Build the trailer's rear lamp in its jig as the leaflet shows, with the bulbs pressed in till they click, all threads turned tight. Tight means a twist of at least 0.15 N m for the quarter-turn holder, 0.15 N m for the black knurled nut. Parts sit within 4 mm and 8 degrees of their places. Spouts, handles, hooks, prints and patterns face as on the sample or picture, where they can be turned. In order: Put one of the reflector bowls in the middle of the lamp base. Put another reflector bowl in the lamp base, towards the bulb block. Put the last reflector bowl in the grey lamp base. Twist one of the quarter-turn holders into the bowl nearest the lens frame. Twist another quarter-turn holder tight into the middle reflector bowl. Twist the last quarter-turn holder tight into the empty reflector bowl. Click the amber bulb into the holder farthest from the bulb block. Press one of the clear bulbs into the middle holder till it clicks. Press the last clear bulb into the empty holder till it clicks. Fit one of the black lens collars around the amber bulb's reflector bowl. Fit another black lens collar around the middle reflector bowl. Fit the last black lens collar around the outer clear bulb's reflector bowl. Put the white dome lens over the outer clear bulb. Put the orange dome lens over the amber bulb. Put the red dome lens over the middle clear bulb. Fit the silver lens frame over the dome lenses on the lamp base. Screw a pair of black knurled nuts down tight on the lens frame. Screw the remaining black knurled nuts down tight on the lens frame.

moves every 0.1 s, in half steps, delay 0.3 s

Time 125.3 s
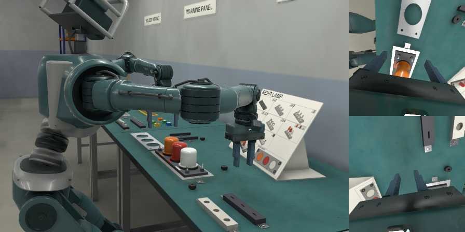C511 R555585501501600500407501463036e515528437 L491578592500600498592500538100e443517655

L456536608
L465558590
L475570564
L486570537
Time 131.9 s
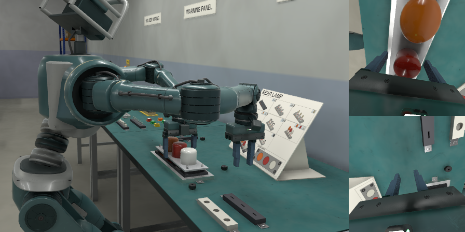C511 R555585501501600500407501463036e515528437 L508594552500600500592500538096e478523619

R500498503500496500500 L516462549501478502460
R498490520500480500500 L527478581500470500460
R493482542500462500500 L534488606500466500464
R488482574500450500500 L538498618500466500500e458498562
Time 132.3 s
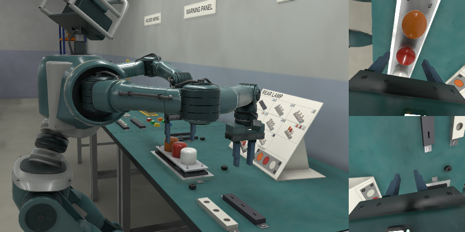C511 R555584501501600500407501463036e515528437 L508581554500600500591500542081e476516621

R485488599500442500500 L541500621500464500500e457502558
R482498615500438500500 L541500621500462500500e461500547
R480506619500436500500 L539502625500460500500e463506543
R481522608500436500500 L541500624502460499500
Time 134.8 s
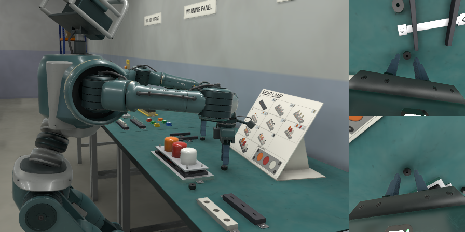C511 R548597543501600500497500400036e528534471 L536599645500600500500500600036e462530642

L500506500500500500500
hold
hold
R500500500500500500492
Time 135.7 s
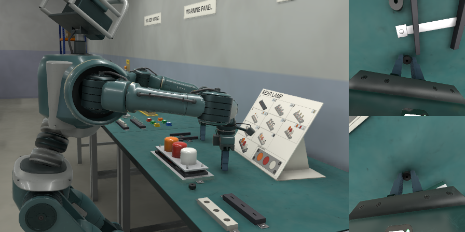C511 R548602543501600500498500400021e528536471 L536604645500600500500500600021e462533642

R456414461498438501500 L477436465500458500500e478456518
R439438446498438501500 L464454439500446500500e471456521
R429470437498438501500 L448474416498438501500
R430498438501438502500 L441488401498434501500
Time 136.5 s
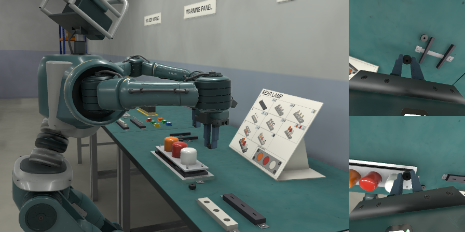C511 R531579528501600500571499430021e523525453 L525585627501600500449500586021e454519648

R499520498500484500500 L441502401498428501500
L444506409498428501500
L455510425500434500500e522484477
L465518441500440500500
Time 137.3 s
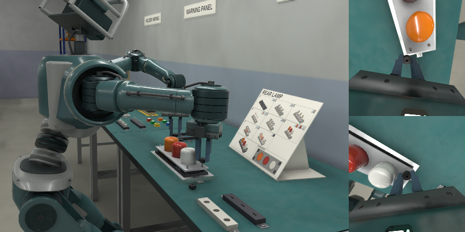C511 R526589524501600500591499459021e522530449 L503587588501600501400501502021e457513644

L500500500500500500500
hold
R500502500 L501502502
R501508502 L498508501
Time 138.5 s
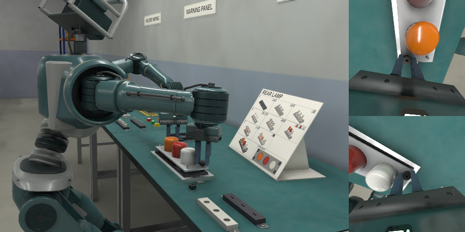C511 R526592524501600500591499458021e522531450 L501593586501600500401501487021e459516644

R503510500500620500500 L501506502500620500500
R504510499500622500500 L501506502501622502500
R503510497500620500500 L501506502501620502500e502502499
R503510497500620500500 L501506502500620500500
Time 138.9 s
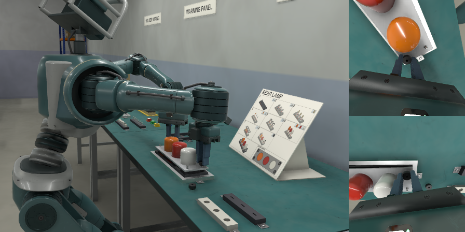C511 R526592524500600500547500412021e522531450 L501593585501600500413501549021e458517644

R502510499500620500500 L501506502503620500500
R502510499500620500500e499504498 L501506502503620500500
R500510497500620500500e499502498 L501506502502622499500
R500510497500620500500e499504498 L501506502502620499500
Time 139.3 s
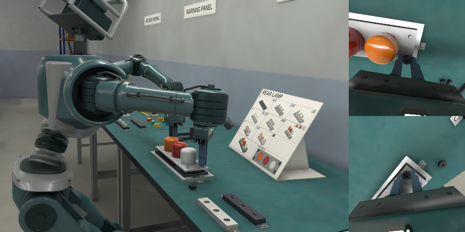C511 R526592524501600500464500407021e522532449 L501594585500600499481501598021e458518644

R500510497500620500500e499506498 L501506502502620499500
R499510498500620500500 L501506502502620499500
R499510498500620500500 L503506503502620499500
R499510498500622500500 L503506503502622499500e500502500
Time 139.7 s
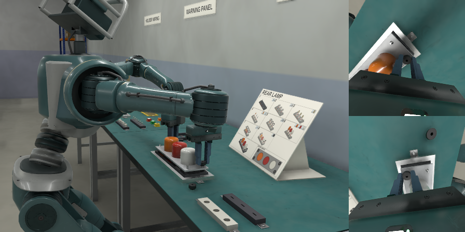C511 R526592524501600500406501467021e522533449 L501594585500600499563501578021e459519644

R499510498500622500500 L501506502502622499500
R497510500500620500500 L501506502502620499500
R498510501500618500500e501502504 L501506502500618497500
R498510501500618500500 L501506502500620497500
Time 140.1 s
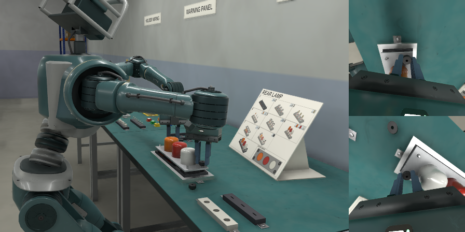C511 R526592524501600500414501551021e522534449 L501594585500600499600500502021e459520645

R498510501500620500500 L501506502500622497500
R498510501500622500500 L503506500499622498500e498500501
R500510503500620500500 L501506502499620498500
R500510503500620500500e501502502 L501506502499620498500
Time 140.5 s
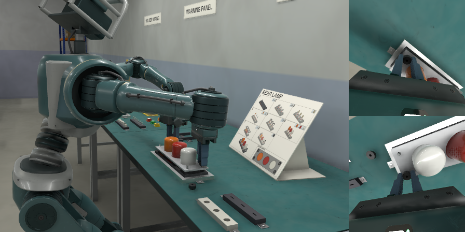C511 R526592524501600500482500598021e522534449 L501594585500600500567500426021e459521645

R500510503501618502500 L501506502499620498500
R501510502501620502500 L501506502499622498500
R501510502500612500500 L501506502499612498500e498502501
R501510502500572500500 L501506502500570500500
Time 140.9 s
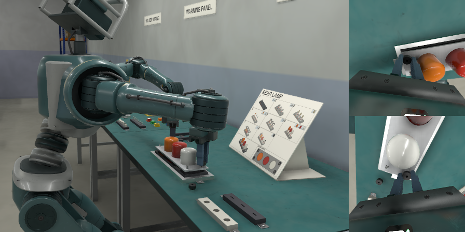C511 R526592524501600500564500577021e522535449 L501594585500600500486500401021e459521645

R501510502501528502500 L501506502500528500500
hold
hold
R501510502500500500510 L501506502500500500510
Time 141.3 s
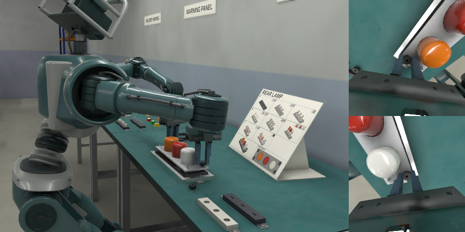C511 R526592524501600499597499526021e522536449 L501594585500600500431500427021e458521645

R501510502500500500506 L501506502500500500506
hold
hold
hold
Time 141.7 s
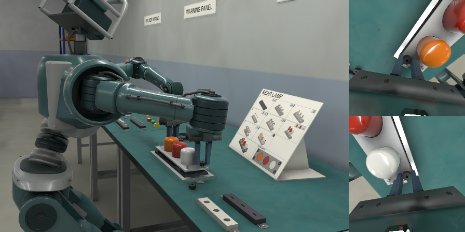C511 R526593524501600499597499524027e522536449 L501594586500600500430500429021e458521645

hold
hold
hold
R500500500500492500500 L500500497499492498500
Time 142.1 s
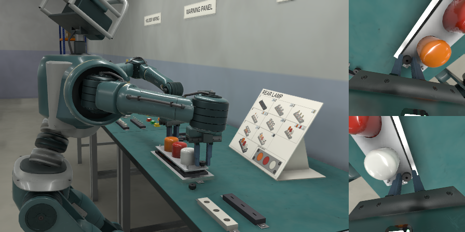C511 R526593524501600500597499524027e522536450 L501594586500600500430500429026e458521645

R500500500500452500500 L500500497499452498500
R500500500500406500500 L500498500500406500500
R500500500500382500500 L500498500500382500500
R500498500500378500500e500492500 L502500499500378500500e500496500
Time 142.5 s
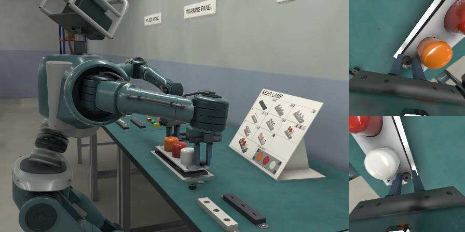C511 R526593524501600500596499530027e522536449 L501594585501600500434500425027e458521645

R500498500501376502500 L500500500500378500500
R500498500501376502500 L501498502500376500500e498492501
R499500498500378500500 L500498500499378498500
R499500498502376499500 L500500500499376498500
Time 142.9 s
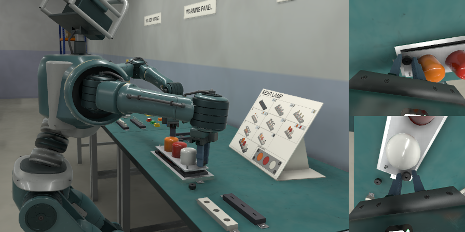C511 R526593524501600500541500591027e522536450 L501594585500600500512500401027e459521645

R499500498502376499500e499492498 L500500500498376501500e498496501
R500500500500378500500 L501500502498376501500
R500500500500378500500 L500500500500378500500
R500500500500376500500 L500500500500378500500e500496500
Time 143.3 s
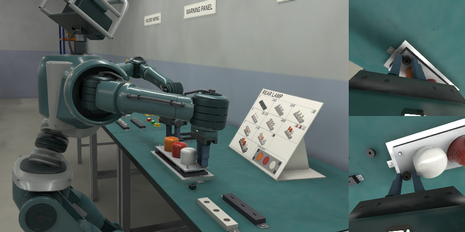C511 R526593524501600500454500589027e522535449 L501594586501600500585500447027e458521645

R502500499500376500500 L500500500500378500500
R500500500500378500500 L500500500500376500500
R500502500500378500500 L500502500500376500500e498494501
R500500500500378500500 L500500500500378500500
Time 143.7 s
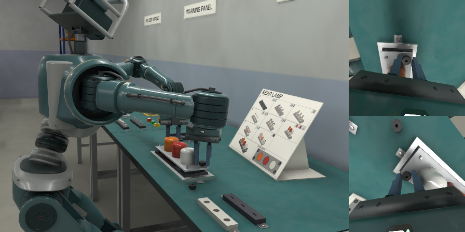C511 R526593524501600500402501520027e522534449 L501594586500600500594500533027e459520645

R500500500500376500500e501488502 L500500500500378500500
R500500500500378500500 L500500500500378500500
R500500500500378500500 L498500501500378500500e500490497
R502500499501376502500 L500500500500376500500
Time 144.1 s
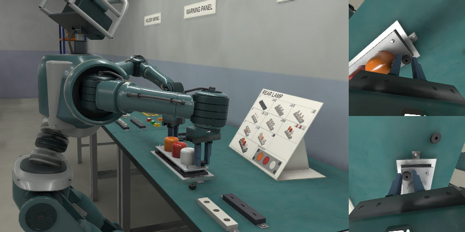C511 R526593524501600499423500436027e522534449 L501594586500600500533500595027e459519644

R502500499501376502500 L499500498500376500500
R500500500500378500500 L499500498500378500500
R500500500500378500500 L500500500500378500500e500490497
R500500500500376500500e501490502 L500500500500378500500
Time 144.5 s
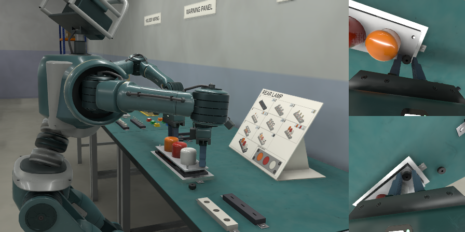C511 R526593524501600500502500400027e522532449 L501594586500600500447500585027e459517644

R500500500500378500500 L500500500500378500500
R500500503500384500489 L500500500500384500489
R500500500500426500500 L500500500500426500500
R500500500500472500500 L500500500500472500500
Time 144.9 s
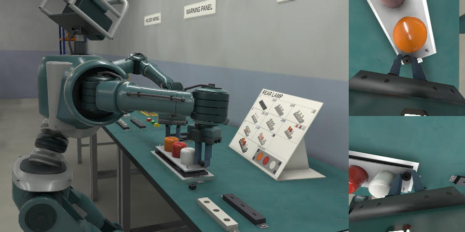C511 R526593524501600500579500438027e522532449 L501594585500600500401500513027e459516644

hold
R500500500500508500500 L500500500500508500500
R502500499500550500492 L500500500500550500492
R502500499500596500500 L500500500500596500500
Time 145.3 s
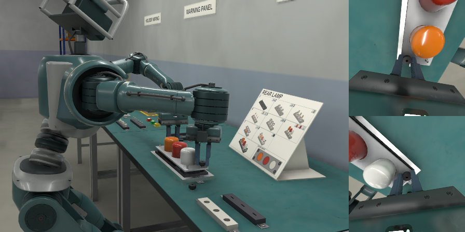C511 R526593524500600500598500478021e522531449 L501594586500600500405500468021e459516643

R500500500500618500500 L500500500500618500500e498504504
R500500500500624500500 L500500500500622500500
R500500500500622500500 L500500500500622500500
R500500500500622500500e500498500 L500500500500622500500e500500500
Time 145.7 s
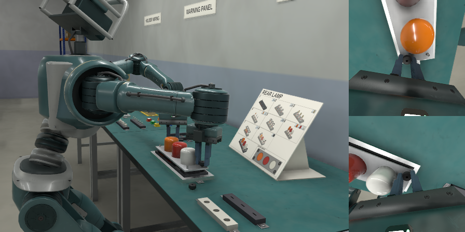C511 R526593524500600500578500437021e522532449 L501594586500600500401500514021e459517644

R500500500500624500500 L498500501500624500500
R500500500500624500500 L498500501500624500500
R500500500500624500500 L500500503500624500500
R500500500500624500500 L501500502500624500500
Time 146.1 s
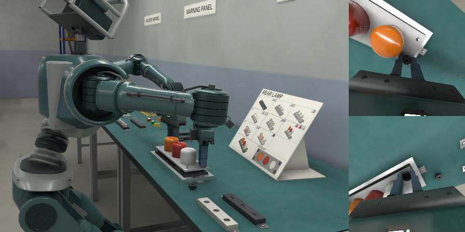C511 R526593524501600500500500400021e522532449 L501594585500600499448501586021e459517644

R500500500498624501500e501500502 L501500502502624499500e502502499
R498500501498624501500 L501500502502624499500
R498500501500624500500 L501500502502624499500
R498500501500624500500 L501500502502622499500
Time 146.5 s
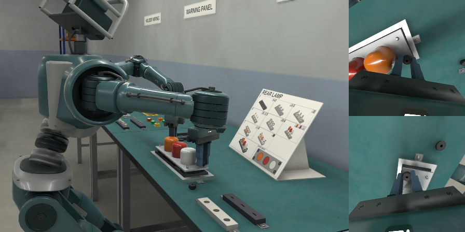C511 R526593524501600500422501437021e522533449 L501594585500600499535501594021e459519644

R498500501501624502500e501500502 L501500502502624499500e502500499
R501500502501622502500 L501500502502624499500
R501500502500624500500 L501500502502624499500
R501500502500624500500 L501500502502624499500e500500500
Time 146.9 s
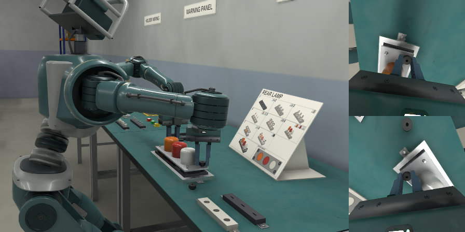C511 R526593524501600500402501522021e522534449 L501594585500600500595500532021e459520645

R501500502501622502500 L501500502500622500500
R501500502501624502500 L503500500499624498500
R501500502500622500500e500498497 L500500500499622498500
R503500500500622500500 L500500500499622498500e497498503
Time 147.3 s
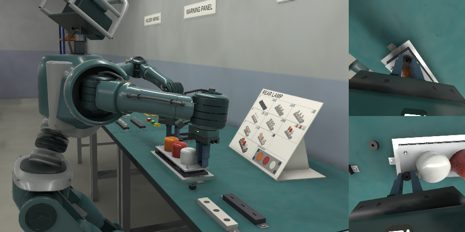C511 R526593524501600500457501590021e522534449 L501594585500600500584500445021e459520645

R503500500500624500500 L500500500499624498500
R503500500502624499500 L500500500499624498500
R503500500500624500500 L500500500500624500500
R502500499500614500500 L500500500500614500500e500502500
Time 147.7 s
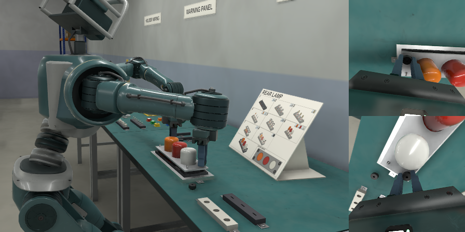C511 R526593524501600499543500590021e522535449 L501594586500600500510500400021e458521645

R502500499502574499500 L500500500500574500500
R502500499500528500500
hold
L500500500500500500500
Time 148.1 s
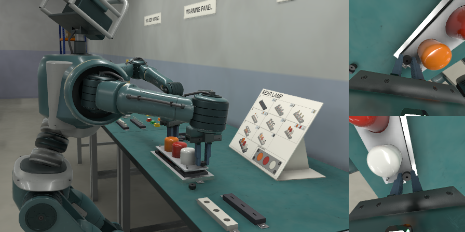C511 R526593524501600500596500529021e522536449 L501594586500600500433500426021e458522645

R502500499500500500510 L500500500500500500510
R502500499500500500506 L500500500500500500506
hold
hold
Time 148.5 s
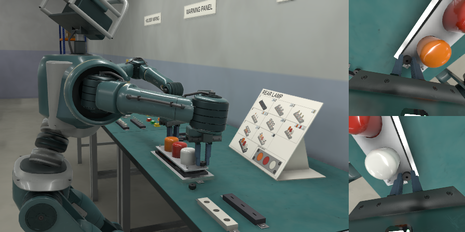C511 R526593524500600500597500523021e522536449 L501594586500600500429500430021e458522645

R500500500500492500500 L500500500500492500500
R500500500500454500500 L502500499500450500500
R500500500500412500500 L502500499500406500500
R498500501502388499500 L500500500499382498500e500494497
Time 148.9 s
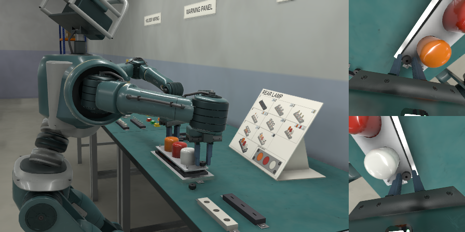C511 R526593524500600500597500524027e522536449 L501594586500600500429500429027e458522645

R498500501502384499500e500494500 L500500500499376498500
R500500500500386500500 L500500500500378500500
R500500500500386500500 L500500500498376501500
R500502500500386500500 L500502500498376501500
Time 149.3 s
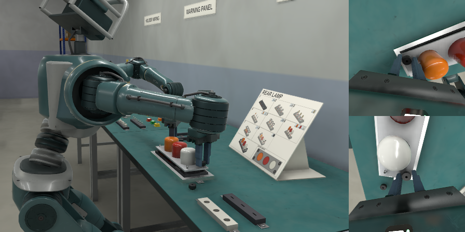C511 R526593524501600500565499576027e522536449 L501594586501600500488500401027e458521645

R499500498500384500500e501488502 L501498502500376500500
R500500500500386500500 L500500500500376500500e502490496
R500498500500386500500 L500500500500376500500
R500500500500386500500 L500500500500376500500
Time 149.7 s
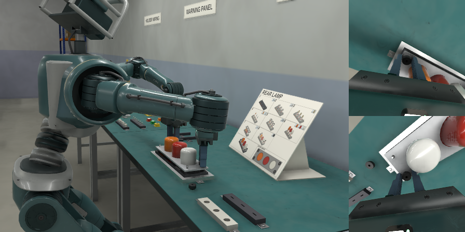C511 R526593524500600500497500600027e522536449 L501594586500600500562500422027e459521645

R500500500502386499500 L501500502500378500500
R500500500502386499500 L500500500500378500500
R500500500500386500500 L498500501500378500500
R500500500500384500500 L498500501500376500500e497492503
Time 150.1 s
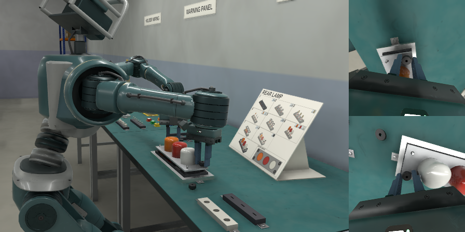C511 R526593524501600500418501557027e522534449 L501594586500600500599500511027e459520644

R500500500500386500500 L500500500499376498500
R502500499500386500500e500490497 L500500500500376500500
R502500499500386500500 L500500500500378500500
R500500500500384500500 L500500500500376500500e502488496
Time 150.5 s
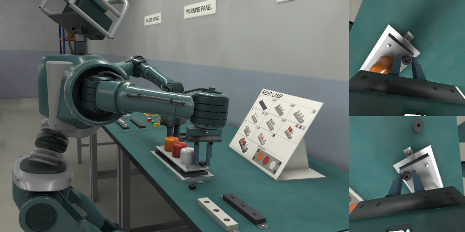C511 R526593524501600500403501477027e522534449 L501594586500600500553500585027e459519644

R500500500500386500500 L499498498500378500500
R500500500500386500500 L499500498500378500500
R500500500500386500500 L500502500500378500500
R500500500500386500500 L500500500500376500500
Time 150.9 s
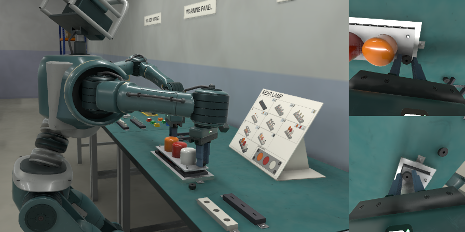C511 R526593524501600500451500413027e522532449 L501594586500600500467500594027e459518644

R500500500500388500500 L500500500500378500500e502492496
R500500500500386500500 L500500500500376500500
R500500500500384500500e501488502 L500500500500384500500
R500500500500384500500 L500500500500426500500
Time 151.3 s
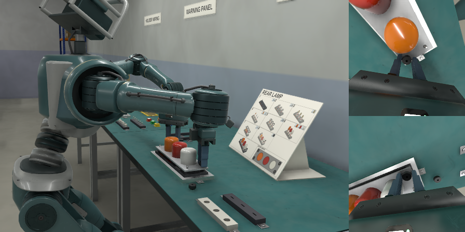C511 R526593524501600500521500402027e522532449 L501594586500600500410500544027e459517644

R501500502500392500489 L500500500500470500489
R500500500500432500500
hold
R500500500500496500500
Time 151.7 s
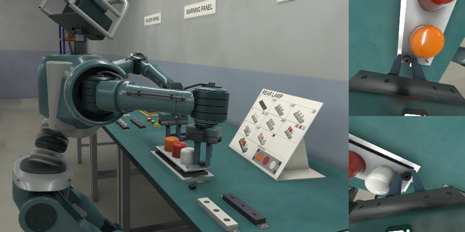C511 R526593524501600500591499459025e522531449 L501594586500600500405500469027e459516644

R500500500500508500492 L500500500500510500500
R500500500500550500500 L500500500500550500492
R500500500500596500500 L500500500500596500500
R500500500500618500500 L500500500500618500500e500500500
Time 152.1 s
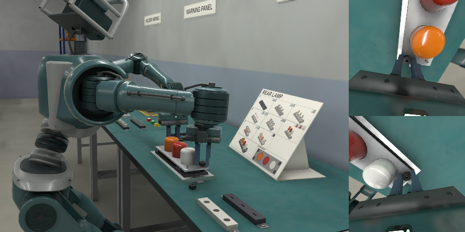C511 R526593524500600500598500478021e522531449 L501594586500600500405500468021e459516644

R500500500500622500500 L500500500500622500500
R500500500500624500500e500500500 L500500500500624500500
R500500500500624500500 L500500500500624500500
R500500500500622500500 L500500500500622500500
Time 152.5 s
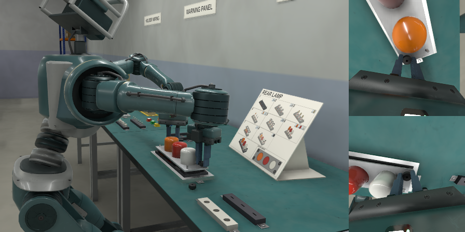C511 R526593524501600500563500422021e522532449 L501594586500600500406501535021e459517644

R500500500500622500500 L500500500500622500500
R500500500500622500500e501496502 L501500502500622500500
R498500501500624500500 L501500502500624500500e498502501
R498500501500624500500 L501500502502624499500
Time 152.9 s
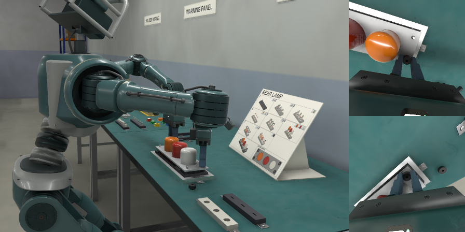C511 R526593524501600500478500403021e522533449 L501594586500600499469501595021e459518644

R498500501500624500500 L501500502502624499500
R498500501500624500500 L501500502502624499500
R498500501500622500500 L501500502502622499500e500500500
R498500501501622502500 L501500502502622499500
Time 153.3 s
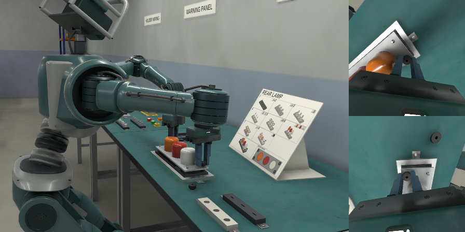C511 R526593524501600500410501457021e522532449 L501594585500600499555501583021e459519644

R500500503501622502500 L501500502502622499500
R500500503500622500500 L501500502502622499500
R501500502501624502500e500500500 L501500502500624497500e498498501
R501500502501624502500 L501500502500624497500
